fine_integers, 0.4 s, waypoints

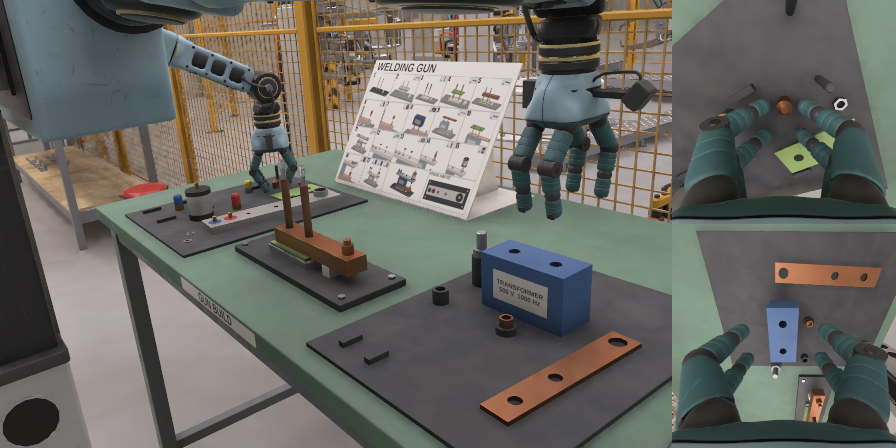R 442 -383 166, 0 0 -100, -100 -1 0, 71, tips 18 -44 131, 19 44 131, -19 44 131, -19 -44 131. L 512 424 15, 0 0 -100, 87 -50 0, 28, tips 19 22 131, 19 -22 131, -19 -22 131, -19 22 131. Base. Camera -129 -778 381, 52 79 -33, 81 -58 -9
44159,-38285,16570,-22350,22059,-66,7116,1834,-4368,13107,1857,4367,13144,-1857,4389,13126,-1857,-4390,13119,51178,42423,1516,27205,15704,42,2777,1850,2206,13123,1857,-2191,13110,-1857,-2181,13103,-1857,2194,13087,0,0,0

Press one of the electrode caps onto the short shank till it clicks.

44159,-38284,16567,-22351,22060,-62,7165,1836,-4388,13106,1857,4402,13142,-1857,4447,13089,-1857,-4449,13112,51203,42436,1480,27193,15697,43,1710,1851,1706,13123,1857,-1691,13110,-1857,-1681,13103,-1857,1794,13087,5,-7,0
